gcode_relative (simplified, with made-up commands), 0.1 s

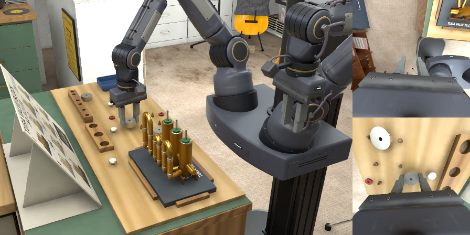R 455 -169 898, 0 0 -100, 98 18 0, 39. L 267 377 1125, -1 0 -100, 0 -100 0, 29. Base. Camera 856 996 1583, -39 -79 -48, -90 44 1

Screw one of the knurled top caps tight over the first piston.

T1 G91 G1 X-0.6 Y8.3 Z17.0 A-0.1 B0.1 C2.5 S31.1
